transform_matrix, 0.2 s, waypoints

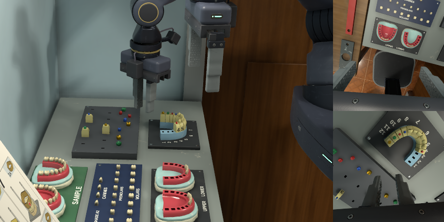R 497 -221 82, 0 0 -100, -64 77 0, 24. L 451 96 275, 0 0 -100, 0 -100 0, 110. Base. Camera 686 934 580, -19 -90 -40, -98 19 4
right matrix: -0.771 -0.636 0.001 0.497 -0.636 0.771 -0.002 -0.221 0.000 -0.003 -1.000 0.082; gripper: 0.024
left matrix: 1.000 0.000 -0.001 0.451 0.000 -1.000 0.000 0.096 -0.001 0.000 -1.000 0.275; gripper: 0.110
base: 0.000 0.000 0.000

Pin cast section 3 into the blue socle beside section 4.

right matrix: -0.544 -0.839 0.001 0.550 -0.839 0.544 -0.002 -0.245 0.001 -0.002 -1.000 0.081
left matrix: 1.000 0.000 -0.002 0.452 0.000 -1.000 0.001 0.096 -0.002 -0.001 -1.000 0.275
